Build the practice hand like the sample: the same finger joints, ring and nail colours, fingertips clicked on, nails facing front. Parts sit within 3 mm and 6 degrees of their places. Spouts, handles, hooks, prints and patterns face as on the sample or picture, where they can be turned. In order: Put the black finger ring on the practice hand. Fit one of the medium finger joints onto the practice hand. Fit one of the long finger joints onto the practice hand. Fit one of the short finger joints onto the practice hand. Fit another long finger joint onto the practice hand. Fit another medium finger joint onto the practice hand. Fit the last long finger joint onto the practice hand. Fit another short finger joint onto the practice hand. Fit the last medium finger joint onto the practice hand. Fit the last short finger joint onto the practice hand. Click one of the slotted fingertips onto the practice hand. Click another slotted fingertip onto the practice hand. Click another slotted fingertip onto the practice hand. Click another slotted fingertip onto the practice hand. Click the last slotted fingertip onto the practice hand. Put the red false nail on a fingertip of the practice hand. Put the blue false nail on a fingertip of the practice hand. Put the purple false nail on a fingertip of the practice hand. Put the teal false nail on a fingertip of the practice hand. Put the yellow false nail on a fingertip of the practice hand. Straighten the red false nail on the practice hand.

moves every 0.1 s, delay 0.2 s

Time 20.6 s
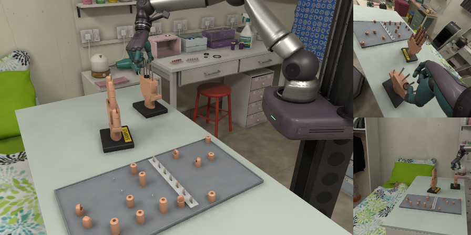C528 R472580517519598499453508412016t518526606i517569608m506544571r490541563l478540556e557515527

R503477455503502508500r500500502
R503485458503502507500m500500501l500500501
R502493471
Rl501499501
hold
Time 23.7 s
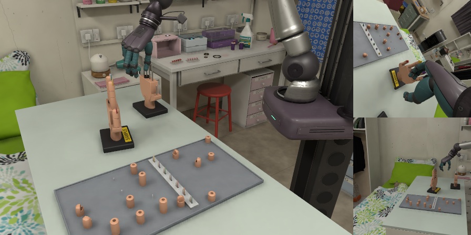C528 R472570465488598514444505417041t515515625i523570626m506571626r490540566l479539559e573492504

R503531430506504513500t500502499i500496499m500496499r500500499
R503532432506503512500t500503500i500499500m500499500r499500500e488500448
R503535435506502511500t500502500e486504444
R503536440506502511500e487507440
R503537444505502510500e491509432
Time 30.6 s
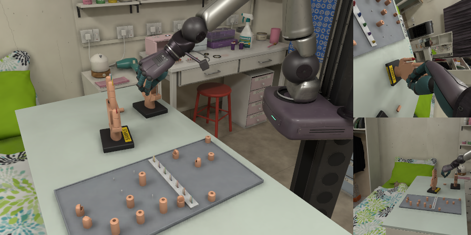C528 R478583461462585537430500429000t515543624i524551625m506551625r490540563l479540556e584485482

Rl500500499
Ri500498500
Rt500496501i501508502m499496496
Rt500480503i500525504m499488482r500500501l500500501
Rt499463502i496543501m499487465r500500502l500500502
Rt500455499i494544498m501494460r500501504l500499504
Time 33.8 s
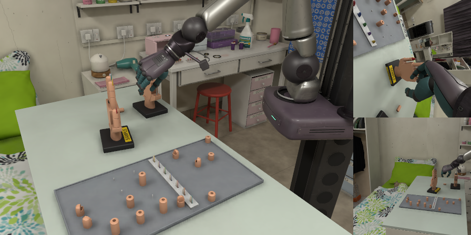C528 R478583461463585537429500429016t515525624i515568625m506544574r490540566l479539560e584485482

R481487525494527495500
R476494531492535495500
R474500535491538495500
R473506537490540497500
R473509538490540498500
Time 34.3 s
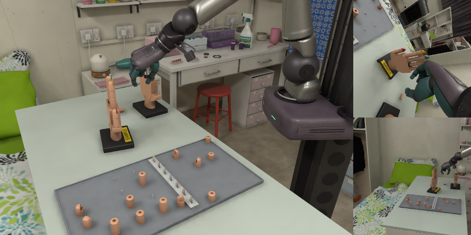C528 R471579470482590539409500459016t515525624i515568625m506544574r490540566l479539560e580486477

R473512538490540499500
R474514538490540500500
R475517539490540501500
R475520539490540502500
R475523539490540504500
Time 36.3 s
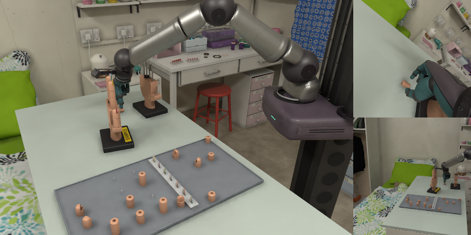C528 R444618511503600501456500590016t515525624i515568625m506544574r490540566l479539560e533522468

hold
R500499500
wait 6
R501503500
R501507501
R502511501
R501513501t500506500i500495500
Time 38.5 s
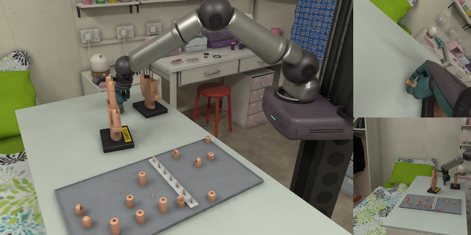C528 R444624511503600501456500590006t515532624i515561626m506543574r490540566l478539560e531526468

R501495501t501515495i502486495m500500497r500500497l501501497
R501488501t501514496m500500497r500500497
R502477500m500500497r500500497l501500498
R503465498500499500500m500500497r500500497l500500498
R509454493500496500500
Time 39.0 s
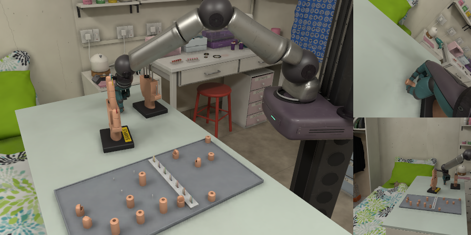C528 R444622511503600501456500590004t515533624i516560625m506544570r490540561l479540556e531525468

R517447486500491500500m500500497r500501497l500500498
R527449478500486500500
R535457471500481500500m500500497l500501498
R541471467500478500500
R544484464500477500500m500501498r499501499
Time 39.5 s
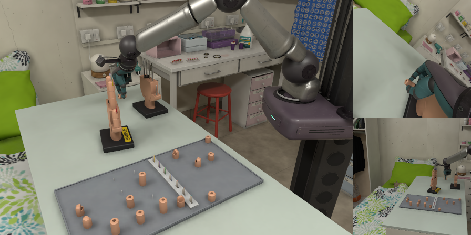C528 R449604506503600502447500585004t515533624i516560625m507544566r490541558l479540553e540513467

R544495463500476500500
R544502463500476500500t502514496m500501498r500501499l500501499
R544509464500476500500
R545515464499476500500
R545522464499477499500r499502499
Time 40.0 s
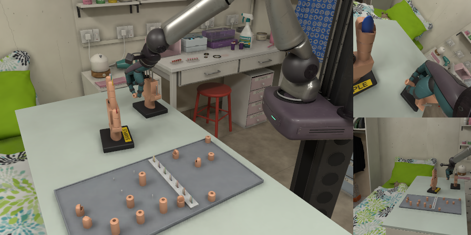C528 R468600490502600503420499560005t515533624i516560625m507545563r490542556l478542551e562495465

R545528463499477499500
R542535465500478500500
R538541469500480500500
R530541476500484500500
R520536485
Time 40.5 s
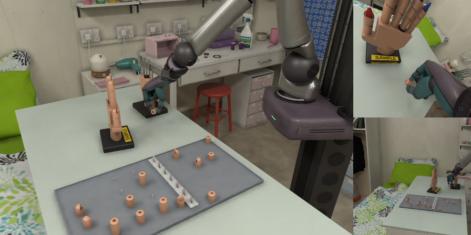C528 R483610476501600504406500535005t515533624i516560625m507545562r489543556l478542551e569492461

R511528493499495500500
R505520498
R502513501
R501506501
hold
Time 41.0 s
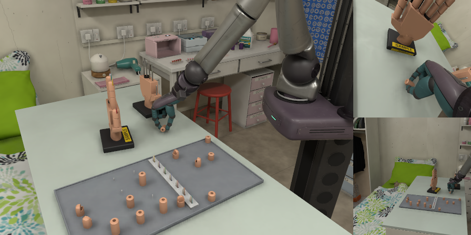C528 R490623471501600503403500523005t515533624i516560625m507545562r489543556l478542551e565500445

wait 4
Rt501507498i501493498
Rt501500500i500499500
Rt500498500i500502500
Rt500496500i500504500
Rt500493500i500508500m500500502r500499502l500499501
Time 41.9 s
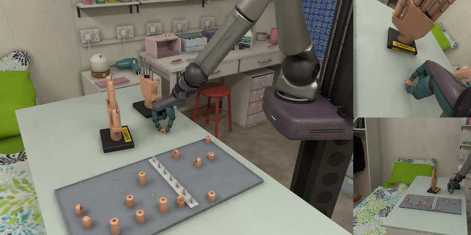C528 R490624471501600503403500524006t516532624i516560625m507545562r489543556l478542551e564501445

Rt500493500i500508500m500497504r501496503l501497503
Rt500496500m500499506r500499505l500499504
Ri500502500m500500506r500499504l501499503
Rm500500506r500500507l500501504
R501498501m500500506l501499504
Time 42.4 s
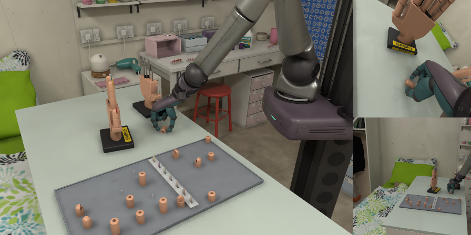C528 R490624471501600503403500524017t515524624i516569625m507543567r490541559l478540554e564501444

R501498502496500501500m500499504l501499504e499498505
R501498503489500502500m499500502
R502499505483500504500r500500501
R502500506478500505500m500500501
R503500507477500506500
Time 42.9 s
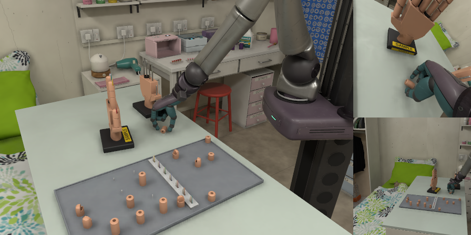C528 R490623471500600497403500523017t515524624i516569625m506543574r490540566l479539559e563500449

R502500506476500506500
R502500506476500506500
R502500506475500506500
R502500506475500506500e474512529
R502501506475500506500
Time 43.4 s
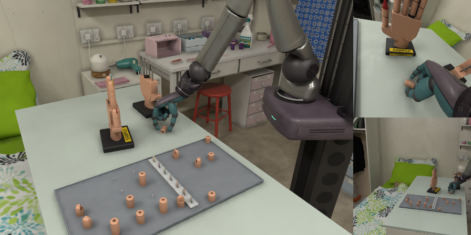C528 R490624472492595469403500523017t515524624i516569625m507543574r490540566l479539559e557499460

R503502506476500505500
R502502505476500505500
R502501505481500505500
R502500503488500503500
R502500502494500502500
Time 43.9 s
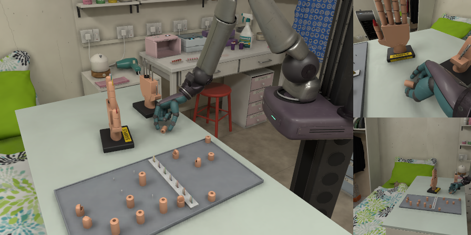C528 R490623473485576437403500523017t515524624i516569625m507543574r490540566l479539559e545507474

R501499500
hold
hold
hold
hold
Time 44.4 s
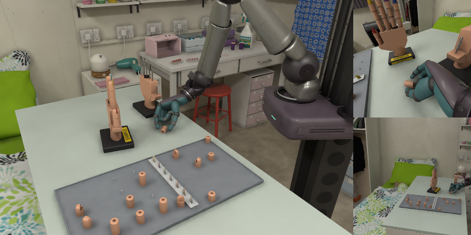C528 R490623473483571431403500523017t515524624i516569625m507543574r490540566l479539559e543508477

hold
R501501501t500511500i500489500
R501503501t500504499i500496499m500501500r500500499
Rt500503500i500496500r500499500
R501502501t499503500i500496500r500499500
Rt500502500i500497500r500500501
Rt500504500i500495500r500501500
Rt500501499
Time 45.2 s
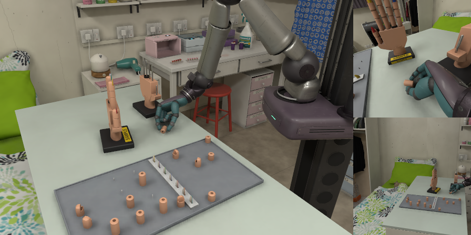C528 R490624473483571431403500523007t515530624i516562626m507544574r490540566l479539559e542509477

Rt500507498i501492498m500500499r500500498l500500499
Rt501512497i502487496m500500497r500500497l500500497
Rt501515496i502486495l501500497
R501495500m500500497r500500497
R501488500t501515496i502486495m500500497r500500497l501501497
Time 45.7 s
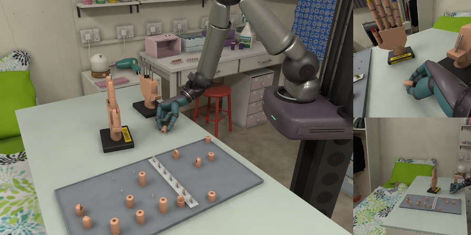C528 R490624473483571431403500523005t515532624i516559626m507544572r490540564l479539557e542509477

R501476501501500500500m500500497
R501463502503499501500m500500497r500500497
R499451505509496502500m500500497r500500497l500500498
R497440509518492504500
R496437513525489505500m500500497r500501497l500501498
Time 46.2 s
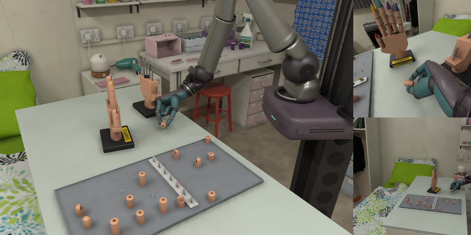C528 R490615474484573433403498522004t515532624i516559626m507544568r490540560l479540554e551501476

R495441515531486506500
R495450517533484507500m500500497l500501499
R494460518535483507500
R494467518535482508500t502514495m500501498r499501499l500501499
R495472518534482508500
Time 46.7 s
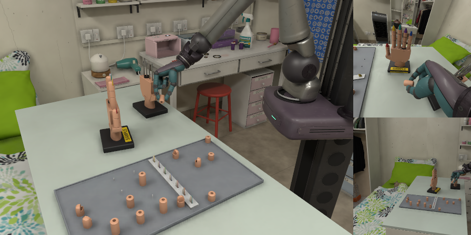C528 R489595480487591460401487503004t515532624i516559626m507544564r491541557l479541552e573489474

R495477518534482509500
R495481518534482509500r500502499
R496485517534481510500
R496488517534482510500
R497492517533482510500
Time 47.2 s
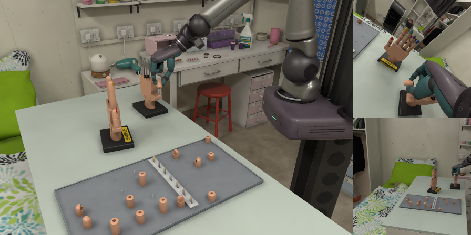C528 R486585489480598503406482470005t515533624i516559626m507545563r490543556l478542551e585485473

R497495517533483510500
R498500517532484510500e501501497
R498505516530485510500e494502489
R499510514526488508500
R499513510519492506500
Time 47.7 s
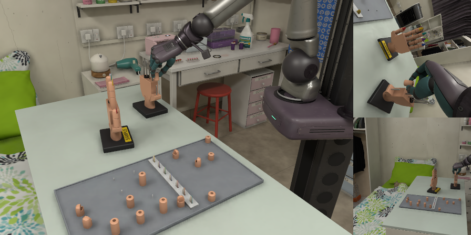C528 R484582497462584539419490442005t515533624i516559626m507545563r490543556l478542551e589484474

R500513507512496504500
R500509504506498502500
hold
hold
hold
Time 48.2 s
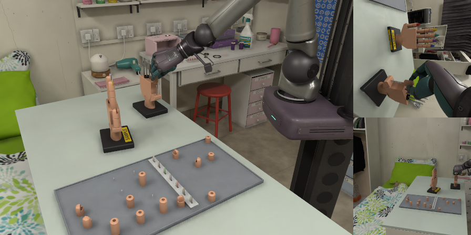C528 R483586500453571552425499434005t515533624i516559626m507545563r490543556l478542551e583486469

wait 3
R503502502499499501500
R504505503498497503500
R505509504
R503511503
R502515502
R501518501
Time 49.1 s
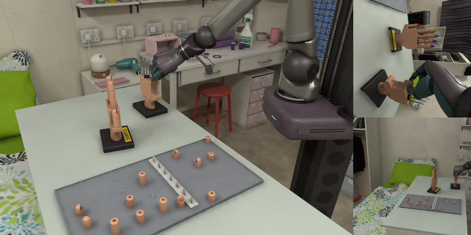C528 R483588501450571550427496432005t515533624i516559626m507545563r490543556l478542551e581486468

R501521501
R501522501
R501519501
R501515500
hold
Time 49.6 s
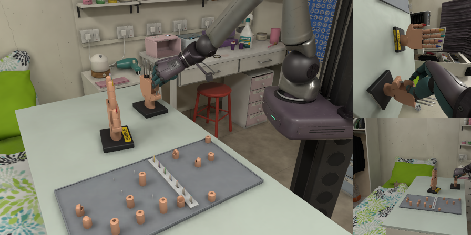C528 R483595501450571550427496432005t515533624i516559626m507545563r490543556l478542551e574489465

hold
hold
hold
hold
Rt502511497i502489496
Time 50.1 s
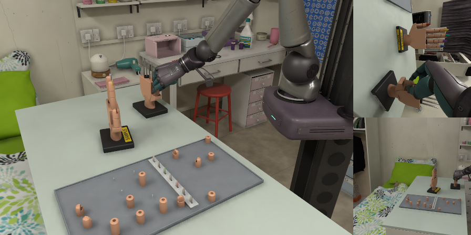C528 R483599501450571550427496432005t515533624i516559626m507545563r490543556l478542551e570491463

Rt501504499i501496499
Rt500499500i500501500
Rt500497500i500503500
Rt500495500i499505500
Rt500492500i499509499m500498503r500498504l500498504
R501499501t500495500i499507500m500499504l500499503
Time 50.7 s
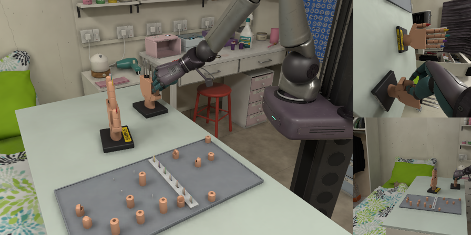C528 R483599501450571550427496432008t515531624i516561626m507545563r490543556l478542551e570491463

Ri500504500m499500506r500498507l501498506
Rm499500506r500500504
Rm500501504r500500504l500500503
R501497501m500500502r500500502l500500502
R501488501m500500502r500500502l500500502
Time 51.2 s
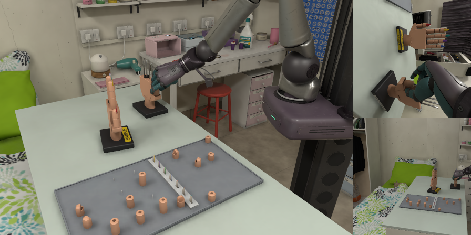C528 R483599501450571550427496432017t515524624i515569626m506544569r490541562l479539556e569491463

R501476500m500500502
R497460494499500500500m500500502r500499502
R492449488498500499500m500500502l500500501
R487450482497501498500
R485457479497501497500
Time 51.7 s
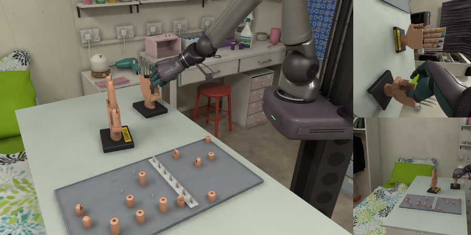C528 R483591500450571549427496432017t515524624i515569626m506544572r490541565l479539559e580487468

R484464476497501497500
R483468475497501497500m500500501
R483471472496502497500e507499497
R484475470496502496500e502502484
R484477468495502496500e499503475
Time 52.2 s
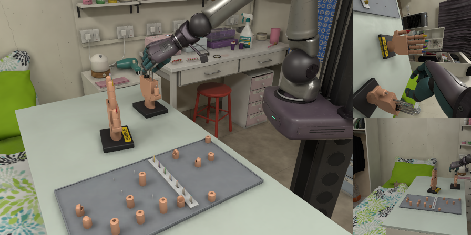C528 R477576492453575547427496432017t515524624i515569626m506544574r490540566l478539560e589484473

R483477460494502494500
R481475450493503493500
R482474438491503491500
R485476431490504490500
R490480427488504490500
